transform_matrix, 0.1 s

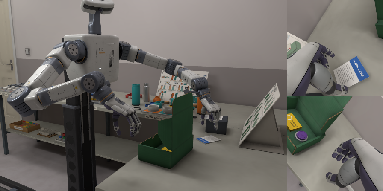R 529 -353 963, 5 2 -100, 90 43 5, 40, tips 15 19 124, 21 75 125, 4 74 125, -13 75 122, -27 76 110. L 681 141 880, 0 0 -100, -88 48 0, 56, tips 15 1 124, 15 -96 126, 6 -44 75, -10 -40 67, -21 -39 60. Base. Camera 1060 -1052 1280, -53 82 -20, 84 55 0
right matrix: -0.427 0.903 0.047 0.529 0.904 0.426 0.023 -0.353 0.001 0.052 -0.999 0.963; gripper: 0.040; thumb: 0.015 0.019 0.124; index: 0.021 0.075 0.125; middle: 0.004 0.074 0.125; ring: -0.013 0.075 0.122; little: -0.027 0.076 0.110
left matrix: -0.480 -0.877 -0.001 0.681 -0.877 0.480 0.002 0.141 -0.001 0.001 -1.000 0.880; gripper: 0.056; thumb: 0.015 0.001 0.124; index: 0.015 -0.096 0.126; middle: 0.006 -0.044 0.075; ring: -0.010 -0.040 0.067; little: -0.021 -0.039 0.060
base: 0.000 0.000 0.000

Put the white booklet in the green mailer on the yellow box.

right matrix: -0.427 0.903 0.047 0.528 0.904 0.426 0.023 -0.353 0.001 0.052 -0.999 0.963; index: 0.021 0.074 0.125
left matrix: -0.481 -0.877 0.000 0.681 -0.877 0.481 0.002 0.141 -0.001 0.001 -1.000 0.867; gripper: 0.043; thumb: 0.015 -0.009 0.116; index: 0.015 -0.085 0.118; little: -0.021 -0.039 0.059
